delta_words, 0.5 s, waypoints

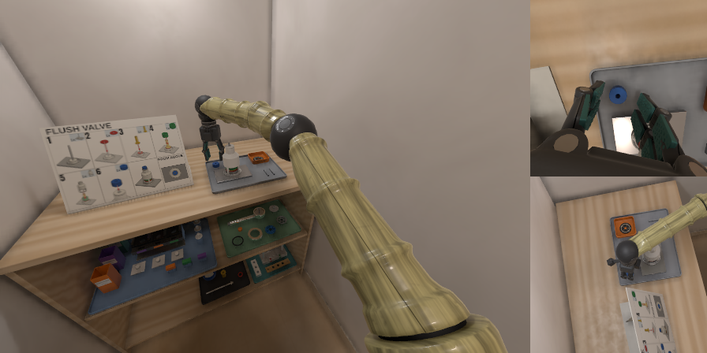R -248 387 784, 0 100 1, 100 0 -1, 56. Base. Camera 450, 0 54 84, 100 0 0

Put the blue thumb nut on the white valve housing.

R left 2 down 35 near 1 tipaway 0 close 9 B500500500
